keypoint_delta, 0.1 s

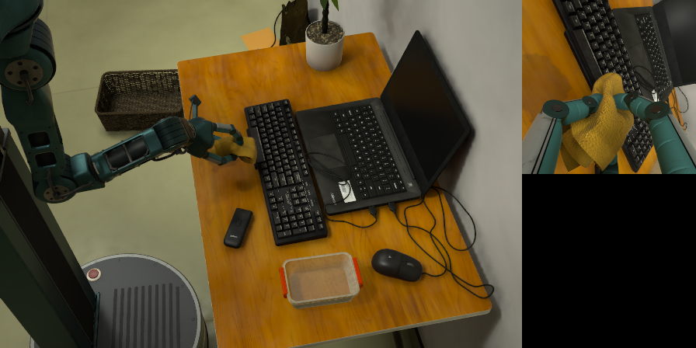R -117 1219 1025, 71 65 28, 62 -39 -69, 13, tips 0 -15 153, 12 7 153, -14 8 153. Camera 1318, -3 79 61, 100 4 0

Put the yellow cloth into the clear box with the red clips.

R513479479499502500504498493t500523486i471483477m530483478
